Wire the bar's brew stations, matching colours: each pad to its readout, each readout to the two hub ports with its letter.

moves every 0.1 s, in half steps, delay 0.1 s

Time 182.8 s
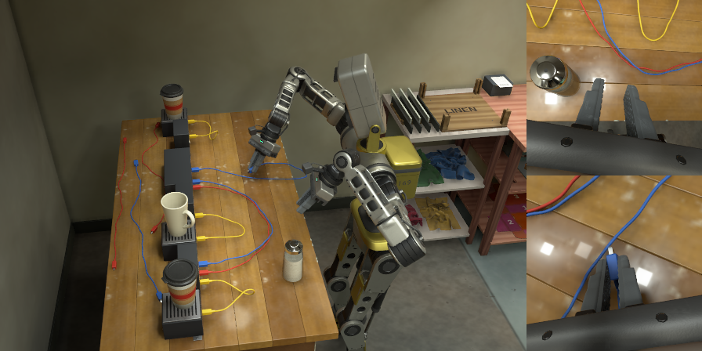C538 R486820670452581468431488572011e530772757 L526781570443582501502500600024e597778526

R460464533543512540500
R457468537546512539500
R456470536547512537500
R456472536549514539500e484462447
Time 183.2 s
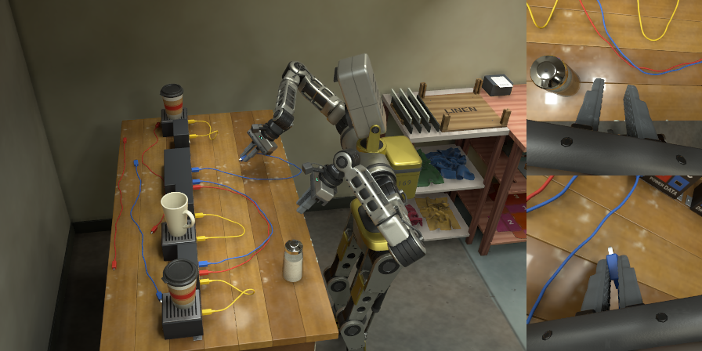C538 R477812678428570498447447566011e527764748 L526781569443582501502500600024e597778526

R457470537550514537500e487462446
R457466537551512535500
R457466537551512532500
R458462535551512532500
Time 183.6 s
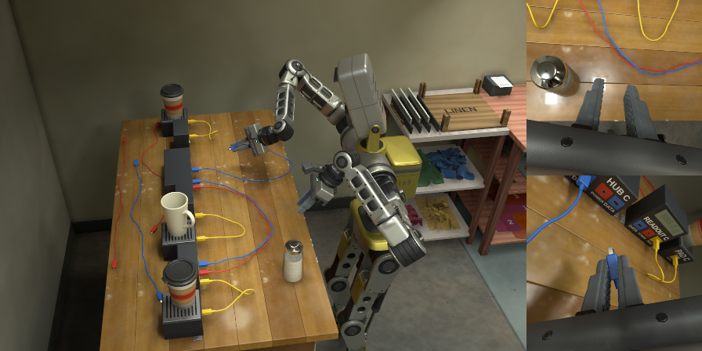C538 R467805686414542528472414542010e524757737 L526781569443582501502501600024e597778526

R458458535553512532500
R460460536553512529500
R465474532543510523500e493492460
R468498527526510515500
